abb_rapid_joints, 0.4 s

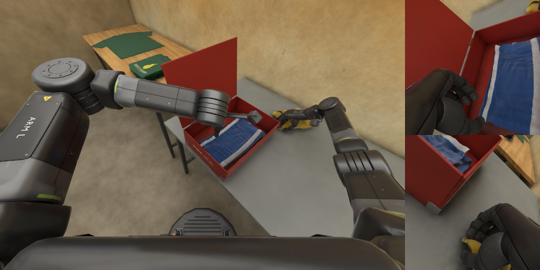R joints 52 41 -26 38 80 -72 -71, 569 -454 26, 0 0 -100, 69 72 0, 25, tips 15 27 124, 21 67 125, 4 66 125, -12 67 121, -28 69 109. L joints 97 13 -95 114 56 -85 94, 406 -58 203, 0 0 -100, -98 18 0, 28, tips 15 -25 125, 21 -69 126, 4 -68 125, -13 -69 121, -28 -71 109. Torso joints 320. Base. Head 0 52. Camera 79 -2 603, 60 0 -80, 0 -100 0
T_ROB_R: MoveAbsJ [52.1,40.7,-25.7,38.2,79.7,-72.2,-71.2], vmax, fine, tool0;
T_ROB_R: g_MoveTo 24.8;
T_ROB_R: Set_thumb [15.3,26.8,124.4];
T_ROB_R: Set_index [21.1,66.7,125.1];
T_ROB_R: Set_middle [3.9,66.5,125.0];
T_ROB_R: Set_ring [-12.2,66.7,121.4];
T_ROB_R: Set_little [-27.6,69.5,109.0];
T_ROB_L: MoveAbsJ [96.7,13.2,-95.4,114.0,55.9,-84.9,93.6], vmax, fine, tool0;
T_ROB_L: g_MoveTo 28.1;
T_ROB_L: Set_thumb [15.2,-25.2,124.5];
T_ROB_L: Set_index [20.9,-68.7,125.7];
T_ROB_L: Set_middle [4.3,-68.0,124.9];
T_ROB_L: Set_ring [-12.7,-68.7,121.5];
T_ROB_L: Set_little [-27.9,-70.9,108.9];
Set_torso [319.8];
Set_base [0.0,0.0,0.0];
Set_head [0.1,51.5];

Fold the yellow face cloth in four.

T_ROB_R: MoveAbsJ [52.8,40.0,-25.8,36.1,79.6,-71.9,-72.4], vmax, fine, tool0;
T_ROB_R: g_MoveTo 14.6;
T_ROB_R: Set_thumb [15.3,31.8,124.4];
T_ROB_R: Set_index [21.1,62.7,125.1];
T_ROB_R: Set_middle [3.9,60.5,125.1];
T_ROB_R: Set_ring [-12.6,61.6,121.3];
T_ROB_R: Set_little [-27.7,62.9,109.0];
T_ROB_L: g_MoveTo 28.0;
T_ROB_L: Set_thumb [15.2,-25.4,124.5];
T_ROB_L: Set_index [20.6,-69.5,125.4];
T_ROB_L: Set_middle [4.0,-68.9,125.7];
T_ROB_L: Set_ring [-12.7,-68.8,121.4];
T_ROB_L: Set_little [-27.8,-71.0,108.9];
Set_base [0.0,-0.2,0.0];
Set_head [0.0,51.4];
